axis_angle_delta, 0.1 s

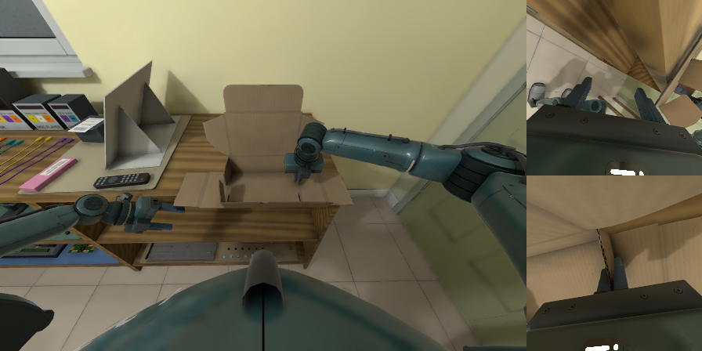R 539 -120 821, 29 0 -96, 1 -100 0, 2. L 421 296 748, 30 -65 -69, 30 -63 72, 77. Base. Head 0 45. Camera 110 0 1262, 71 0 -71, 0 -100 0

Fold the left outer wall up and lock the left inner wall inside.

right position: 0.0 -0.1 -0.5; rotation: -0.09 0.99 -0.09 1.0; gripper: 0.0
left position: 0.4 0.1 3.1
base: 0.0 0.0 0.0
